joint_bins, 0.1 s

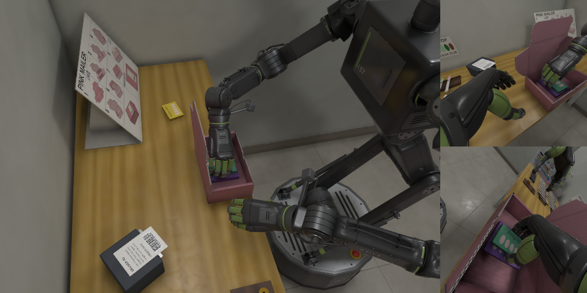R joints 42 16 -46 79 65 -72 -54, 500 -11 795, 11 0 -99, 0 100 0, 51, tips 15 12 124, 21 79 125, 4 78 126, -13 76 122, -28 74 109. L joints 32 64 -46 109 79 -32 26, 478 198 887, 0 -57 -82, -97 20 -14, 64, tips 15 -7 125, 21 -86 125, 4 -87 125, -12 -87 122, -27 -89 109. Torso joints 414. Base. Camera 688 620 1680, -17 -62 -77, -97 23 4

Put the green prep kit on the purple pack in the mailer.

128 128 128 128 128 128 128 146 128 126 128 128 130 128 128 130 128 128 130 128 128 130 128 128 128 128 128 128 128 128 172 128 128 128 128 128 128 128 128 128 128 128 128 128 128 128 128 128 128 128
